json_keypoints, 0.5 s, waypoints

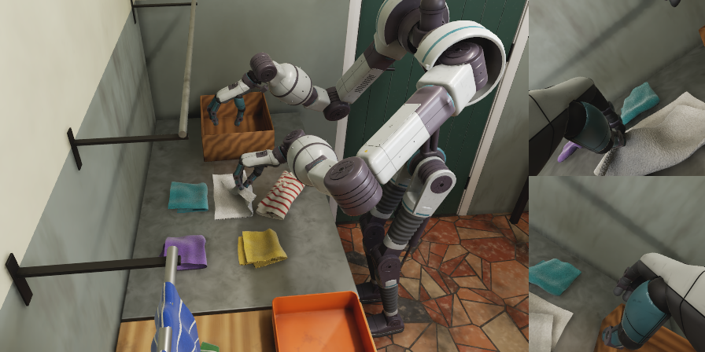R 670 -188 1024, 14 -1 -99, 99 -1 14, 61, tips 21 17 153, 30 98 154, 6 98 155. L 624 47 898, 38 2 -92, -92 -1 -38, 0, tips 22 -47 155, 30 -67 156, 6 -63 155. Base. Camera 666 1351 1913, -7 -79 -60, -100 10 -1
{"right": {"points": [653.1, -187.0, 1142.7, 630.2, -187.6, 1018.2, 709.9, -188.0, 1029.6], "thumb": [21.5, 17.5, 153.4], "index": [29.7, 98.5, 154.4], "middle": [5.6, 98.3, 154.7]}, "left": {"points": [578.1, 44.5, 1008.8, 614.4, 47.1, 894.0, 632.9, 47.3, 901.6], "thumb": [22.2, -47.4, 154.5], "index": [30.3, -66.5, 155.7], "middle": [5.8, -63.3, 155.4]}, "base": [0.0, 0.0, 0.000]}

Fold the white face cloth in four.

{"right": {"points": [653.1, -186.9, 1143.0, 630.6, -187.5, 1018.6, 709.7, -187.9, 1029.9], "thumb": [21.6, 17.3, 153.0], "index": [29.7, 97.7, 154.5], "middle": [5.6, 97.7, 154.2]}, "left": {"points": [590.7, 44.4, 980.0, 637.0, 46.8, 868.8, 654.7, 47.1, 878.0], "thumb": [21.9, -62.3, 150.6], "index": [29.6, -57.6, 152.5], "middle": [6.0, -58.0, 152.7]}, "base": [0.1, 0.0, 0.000]}
